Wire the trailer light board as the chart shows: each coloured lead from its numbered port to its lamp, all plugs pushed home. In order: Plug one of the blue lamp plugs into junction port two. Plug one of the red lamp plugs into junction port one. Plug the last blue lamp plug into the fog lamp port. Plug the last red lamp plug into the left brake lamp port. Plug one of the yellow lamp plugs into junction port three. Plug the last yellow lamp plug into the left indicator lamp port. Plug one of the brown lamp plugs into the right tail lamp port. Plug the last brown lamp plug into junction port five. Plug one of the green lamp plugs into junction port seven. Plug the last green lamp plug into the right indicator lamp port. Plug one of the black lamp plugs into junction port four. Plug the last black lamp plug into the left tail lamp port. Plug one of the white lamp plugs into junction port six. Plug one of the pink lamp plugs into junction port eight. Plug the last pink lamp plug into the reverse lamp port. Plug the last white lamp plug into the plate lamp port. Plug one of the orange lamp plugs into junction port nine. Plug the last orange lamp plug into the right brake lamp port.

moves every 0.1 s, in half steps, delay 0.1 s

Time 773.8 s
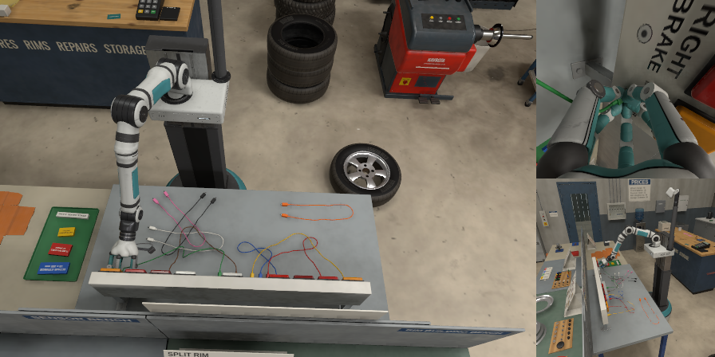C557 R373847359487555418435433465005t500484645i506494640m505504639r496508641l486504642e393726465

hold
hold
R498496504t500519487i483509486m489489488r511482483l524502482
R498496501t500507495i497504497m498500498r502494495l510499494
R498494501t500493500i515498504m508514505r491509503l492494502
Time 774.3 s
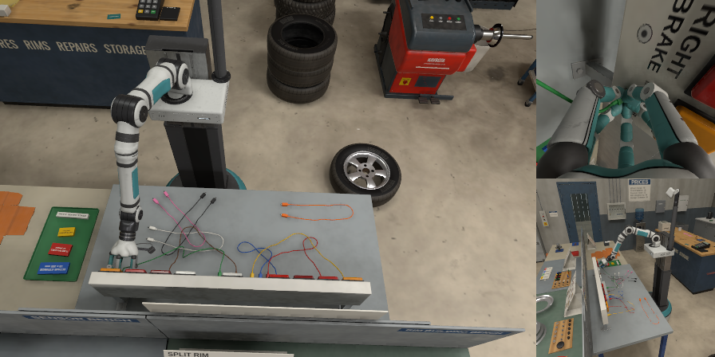C557 R373847359487555418435433465005t500484645i506494640m505504639r496509641l486504642e393726465

R498490501t500487502i521496506m512519507r487515505l485492504
R497486503t500487502i519497506m513521508
R498484501t500495502i508500504m512518508r495506503l493493503
R498480504t500498500i505500501m513519506r497503501l497493501
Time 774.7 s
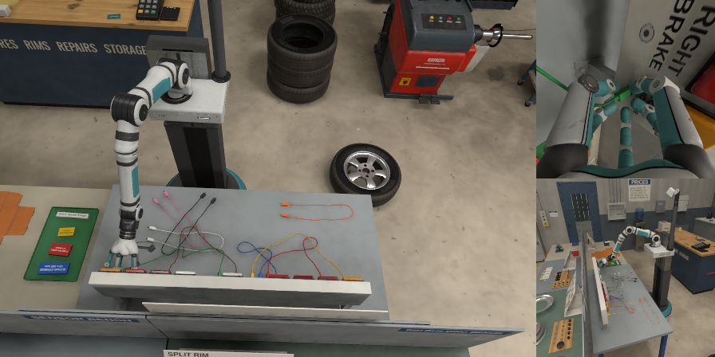C557 R373847361487556418435433465034t500471646i525491646m511515644r484522646l473496646e392725465

R499478511t500497500i506499501m516522505r496504501l496494501
R500476521500494500500t500496500m516522503r496505500l496496500
R504476529500488500500i504499500m516520502
R506472540502480499500m514516502r499502500
